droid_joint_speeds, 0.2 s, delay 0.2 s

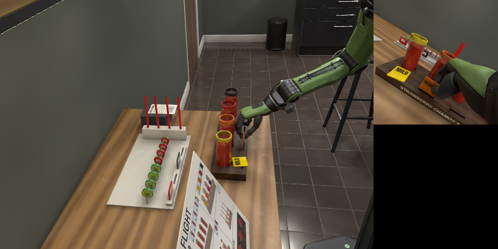R joints -26 33 113 -37 48, 405 -317 909, 28 5 -96, 92 -30 26, 0, tips 17 44 122, 22 59 124, 4 57 125, -10 40 66. Torso joints 850. Base. Camera 825 642 1644, -17 -82 -55, -97 24 -6

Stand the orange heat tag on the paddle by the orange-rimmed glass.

[-0.08, 0.03, 0.07, -0.05, 0.05, 1.00, 0.000, 0.000, 0.000, 0.000, 0.000, 0.000, 0.000, 0.000, 0.000, 0.000, 0.000, 0.000, 0.000, 0.000, 0.000, 0.00]
